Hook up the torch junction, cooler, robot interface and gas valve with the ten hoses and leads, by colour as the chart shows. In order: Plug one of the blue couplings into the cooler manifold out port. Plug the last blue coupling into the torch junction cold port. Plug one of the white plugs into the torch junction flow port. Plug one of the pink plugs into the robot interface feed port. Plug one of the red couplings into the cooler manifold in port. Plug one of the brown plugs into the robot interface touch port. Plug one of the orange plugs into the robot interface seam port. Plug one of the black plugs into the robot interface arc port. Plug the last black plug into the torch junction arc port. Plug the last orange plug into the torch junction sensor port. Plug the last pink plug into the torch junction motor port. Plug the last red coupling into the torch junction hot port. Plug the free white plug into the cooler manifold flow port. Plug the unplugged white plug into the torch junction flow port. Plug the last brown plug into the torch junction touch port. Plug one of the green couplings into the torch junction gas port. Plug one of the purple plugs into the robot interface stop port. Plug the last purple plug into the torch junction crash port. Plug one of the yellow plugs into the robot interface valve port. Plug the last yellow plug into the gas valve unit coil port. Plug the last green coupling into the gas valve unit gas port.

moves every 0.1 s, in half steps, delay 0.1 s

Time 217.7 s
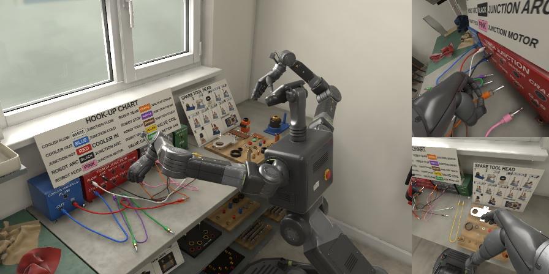C529 R578668659485579440430534563096t515488623i521606624m504606625r487607622l472604602e664670667 L430736570484597516571500571000t518463606i519447608m507455563r490457555l478458551e481672507

L506470492498494499500
L505462497497490497500
L502464501495490495500
L494478510497490495500
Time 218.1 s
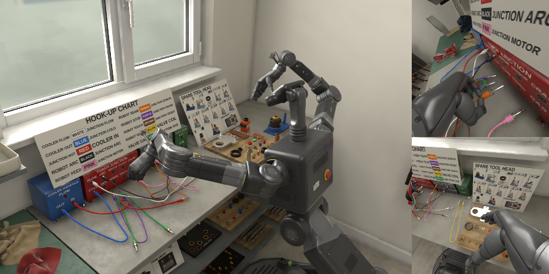C529 R578668659485579440430534563096t515488623i521606624m504606625r487607622l472604602e664670667 L430732569485598514568500573000t518463606i519447609m507455563r490457555l478458551e481670507

L489496515497492497500
L488510517498494499500
L489512513
L493508506
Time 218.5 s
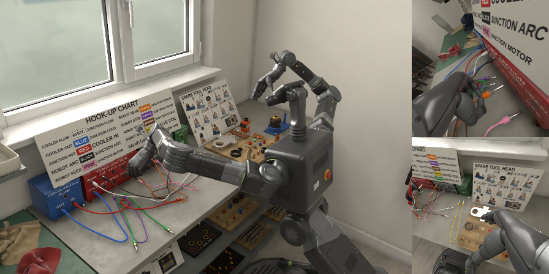C529 R578668659485579440430534563096t515488623i521606624m504606625r487607622l472604602e664670667 L429730572487598511564500577000t518463606i519447609m507455563r490457555l478458551e481670514

L499502502
hold
hold
L500498498
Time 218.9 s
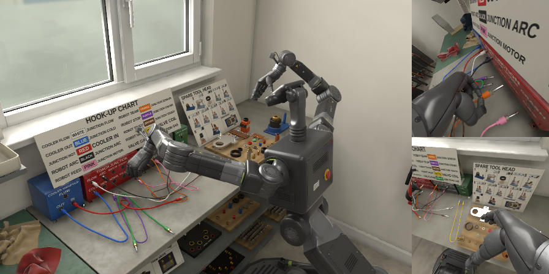C529 R578668659485579440430534563096t515488623i521606624m504606625r487607622l472604602e664670667 L428732573487598511564500577000t518463606i519447609m507455563r490457555l478458551e481671515

hold
hold
hold
hold
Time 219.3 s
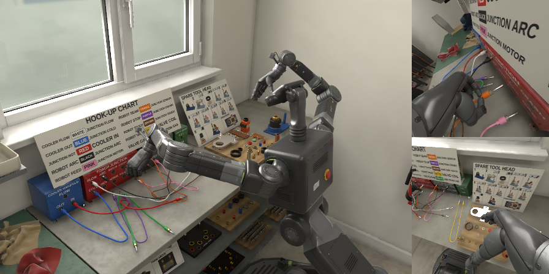C529 R578668659485579440430534563096t515488623i521606624m504606625r487607622l472604602e664670667 L428732573487598511564500577000t518463607i519447609m507455563r490457555l478458551e481671515

hold
hold
Lt501485491i503515490
hold
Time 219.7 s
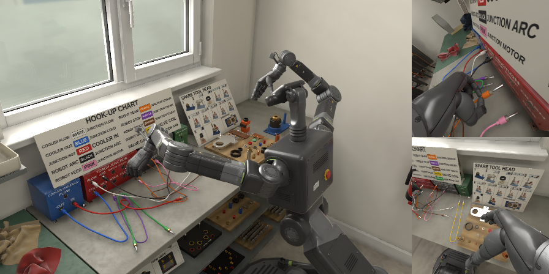C529 R578668659485579440430534563096t515488623i521606624m504606625r487607622l472604602e664670667 L428732573487598511564500577000t518463607i519447609m507455563r490457555l478458551e481671515

Lt502485491
hold
hold
hold
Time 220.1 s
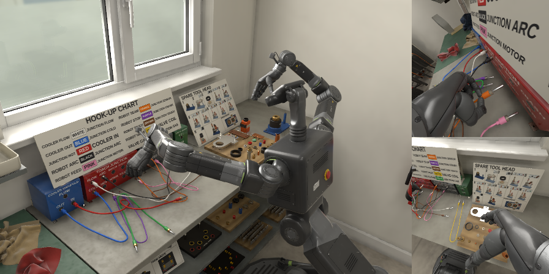C529 R578668659485579440430534563096t515488623i521606624m504606625r487607622l472604602e664670667 L428732573486598511564500577000t518463607i519447609m507455563r490457555l478458551e481671515

hold
hold
hold
hold
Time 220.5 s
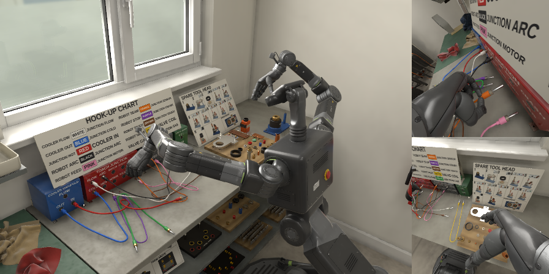C529 R578668659485579440430534563096t515488623i521606624m504606625r487607622l472604602e664670667 L428732573486598511564500577000t518463607i519447609m507455563r490457555l478458551e481671515

L496498501
L491498506500502498500
L488498511
L487498513500504500500
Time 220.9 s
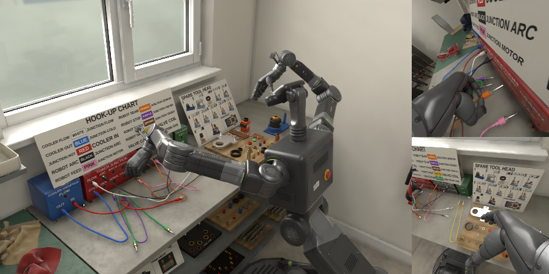C529 R578668659485579440430534563096t515488623i521606624m504606625r487607622l472604602e664670667 L427732574487599511564500577000t518463607i519447609m507455563r490457555l478458551e481671516

L486498512500502500500
L488498509
L487498507
L490496509
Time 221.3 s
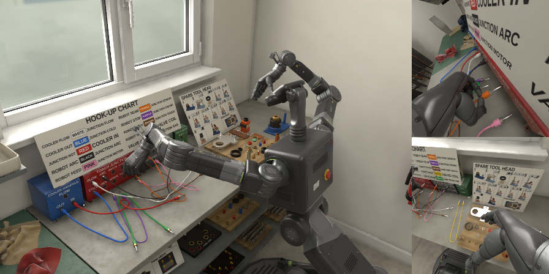C529 R578668659485579440430534563096t515488623i521606624m504606625r487607622l472604602e664670667 L424732576488599511565500576000t518463607i519447609m507455563r490457555l478458551e481672520

L491496506
L493498504
hold
hold
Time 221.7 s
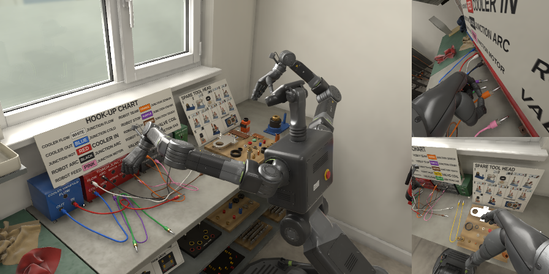C529 R578668659485579440430534563096t515488623i521606624m504606625r487607622l472604602e664670667 L422732578488599511565500576000t518463607i519447609m507455563r490457555l478458551e482672522

L500498500t502483489i503517487
Lt503480487i504519485
Lt503478485i505521483
L498496500t504475481i506524479
